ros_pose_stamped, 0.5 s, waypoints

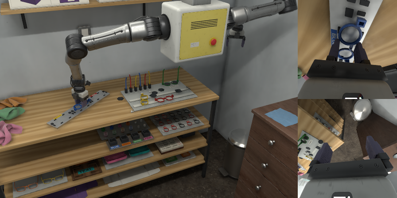R 241 -520 306, 0 0 -100, -57 -82 0, 94. L 337 576 40, 10 1 -100, -83 -55 -9, 41. Base. Camera -1198 810 959, 78 -36 -51, -42 -91 0
right_pose: {position: {x: 0.2407, y: -0.5199, z: 0.3058}, orientation: {x: -0.954, y: 0.300, z: 0.001, w: 0.001}}
right_gripper: {position: 0.0940}
left_pose: {position: {x: 0.3367, y: 0.5763, z: 0.0402}, orientation: {x: -0.880, y: 0.473, z: -0.039, w: 0.028}}
left_gripper: {position: 0.0408}
base: {forward: 0.0000, left: 0.0000, turn_left: 0.000}

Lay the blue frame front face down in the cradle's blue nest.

right_pose: {position: {x: 0.2409, y: -0.5202, z: 0.3061}, orientation: {x: -0.954, y: 0.300, z: 0.001, w: 0.001}}
left_pose: {position: {x: 0.3338, y: 0.5774, z: 0.0292}, orientation: {x: -0.880, y: 0.473, z: -0.039, w: 0.029}}
left_gripper: {position: 0.0362}
base: {forward: 0.0001, left: 0.0001, turn_left: 0.000}
